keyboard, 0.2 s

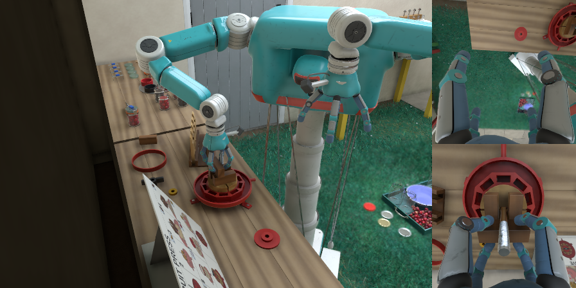R -20 705 992, 1 100 0, -41 0 -91, 48, tips 0 -31 123, 31 0 123, 0 31 123, -31 0 123. L 255 403 719, 0 100 0, -93 0 36, 126, tips 0 73 123, 73 0 123, 0 -73 123, -73 0 123. Base. Camera 1664, -2 53 85, 100 3 0

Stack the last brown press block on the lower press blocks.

R> r11
